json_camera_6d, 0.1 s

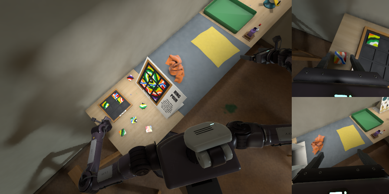R 627 -260 910, -19 -37 91, 94 -35 5, 110. L -339 206 1209, -36 7 93, 49 -83 26, 64. Base. Camera 1251, -5 -32 -95
{"right": {"position": [0.627, -0.260, 0.910], "rotation": [-0.297, -0.860, -0.415, 0.936, -0.348, 0.052], "gripper": 0.110}, "left": {"position": [-0.339, 0.206, 1.209], "rotation": [-0.791, -0.552, -0.265, 0.494, -0.831, 0.255], "gripper": 0.064}, "base": [0.000, 0.000, 0.000]}

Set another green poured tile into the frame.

{"right": {"position": [0.627, -0.260, 0.910], "rotation": [-0.297, -0.859, -0.416, 0.936, -0.348, 0.052], "gripper": 0.110}, "left": {"position": [-0.339, 0.206, 1.209], "rotation": [-0.790, -0.553, -0.265, 0.495, -0.830, 0.256], "gripper": 0.064}, "base": [0.000, 0.000, 0.000]}
